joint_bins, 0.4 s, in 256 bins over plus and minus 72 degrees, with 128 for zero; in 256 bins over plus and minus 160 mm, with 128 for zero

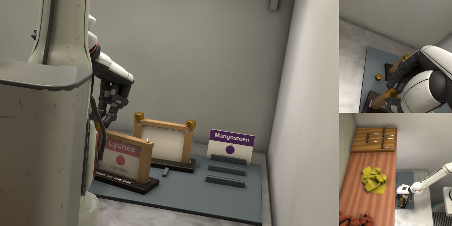R joints -16 4 123 -60 37 70, 602 73 149, 4 -1 -100, 91 -42 4, 16, tips 21 47 176, 34 84 178, 9 85 178, -14 60 80, -31 59 73. Torso joints 555. Base. Camera -702 -246 563, 96 11 -27, 14 -98 12

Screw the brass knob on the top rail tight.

116 147 104 119 188 161 3 128 128 128 128 128 128 128 128 128 128 128 128 128 128 128 128 128 128 128
